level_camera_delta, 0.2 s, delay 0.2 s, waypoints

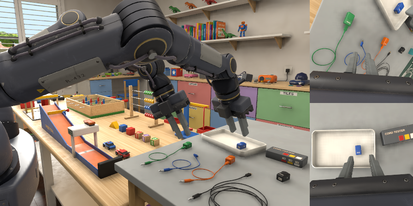R 264 228 687, 37 90 23, 54 0 -84, 36. L 83 225 658, 42 89 -16, 82 -45 -35, 18. Camera 304, 0 19 98, 100 2 0

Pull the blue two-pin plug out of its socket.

R483472481500500501500 L477471509500500499500
